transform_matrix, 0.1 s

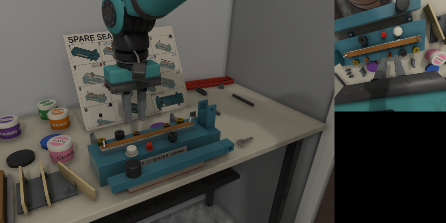R 564 240 101, 0 0 -100, -23 97 0, 21. Camera 33 313 379, 86 -24 -45, -27 -96 0
matrix: -0.973 -0.232 -0.001 0.564 -0.232 0.973 -0.001 0.240 0.001 -0.001 -1.000 0.101; gripper: 0.021

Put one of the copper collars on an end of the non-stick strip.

matrix: -0.973 -0.232 -0.001 0.564 -0.232 0.973 -0.001 0.240 0.001 0.000 -1.000 0.094
